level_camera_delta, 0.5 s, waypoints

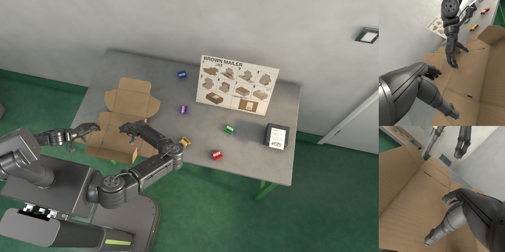R -385 1424 592, -2 100 1, -89 -2 45, 81, tips 13 -11 103, 18 89 104, 4 90 105, -10 90 102, -24 88 86. L -561 1343 561, 15 98 15, -75 21 -63, 81, tips 13 10 103, 18 -89 104, 3 -90 105, -11 -90 102, -24 -88 86. Base. Camera 2237, -2 91 41, 100 3 0

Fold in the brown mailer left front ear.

R500527499500500500499t500500500i501500500m500501500r500500499l500500500 L471535436504473493500t500499500i500500500m500500500 B500500500
